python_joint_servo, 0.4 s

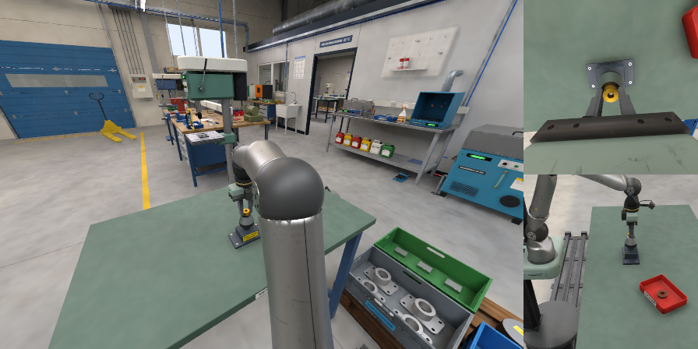R joints 17 17 2 92 -1 72 166, 520 -137 131, 0 0 -100, -2 -100 0, 27. Torso joints 407. Camera 11 102 569, 76 -46 -45, -52 -85 0
arm.servo_j([0.305, 0.290, 0.035, 1.597, -0.011, 1.254, 2.892])
arm.gripper.move(0.027)
torso.move(0.407)

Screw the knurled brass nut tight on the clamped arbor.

arm.servo_j([0.362, 0.291, 0.106, 1.597, -0.033, 1.254, 2.327])
arm.gripper.move(0.042)
